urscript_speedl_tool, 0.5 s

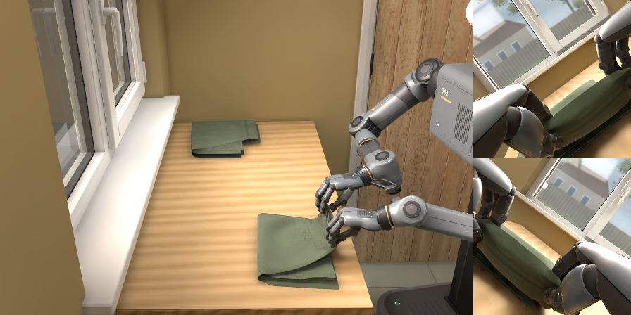R 250 828 1291, -48 87 -14, -86 -50 -14, 1, tips 16 39 122, 24 57 125, 6 57 126, -13 50 121. L 249 823 1146, -49 86 13, 86 51 -10, 2, tips 17 -34 124, 24 -53 126, 6 -51 126, -13 -47 121. Base. Camera 880, -1 45 89, 100 2 0

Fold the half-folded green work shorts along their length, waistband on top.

speedl(in_tool([0.004, -0.040, 0.022, -0.09, 0.00, -0.01]), a=5) # right
rq_move(255) # right
set_thumb([0.000, 0.000, 0.000]) # right
set_index([0.000, 0.000, 0.000]) # right
set_middle([0.000, 0.000, 0.000]) # right
set_ring([0.000, 0.000, 0.000]) # right
speedl(in_tool([0.000, 0.039, 0.023, 0.09, 0.00, 0.01]), a=5) # left
rq_move(255) # left
set_thumb([0.000, 0.000, 0.000]) # left
set_index([0.000, 0.000, 0.000]) # left
set_middle([0.000, 0.000, 0.000]) # left
set_ring([0.000, 0.000, 0.000]) # left
set_base([0.000, 0.000, 0.000])
